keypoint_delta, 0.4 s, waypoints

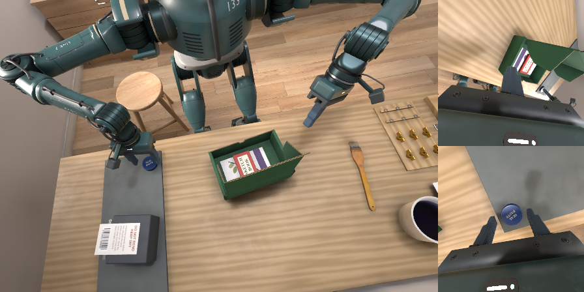R -292 631 231, 1 99 -17, -100 0 -3, 63. L 195 522 287, -34 87 -36, -72 -49 -49, 0. Base. Camera 680, -8 91 40, 100 9 0

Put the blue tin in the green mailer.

R499527500501499500501499501 L500500500497498498504502502 B500500500
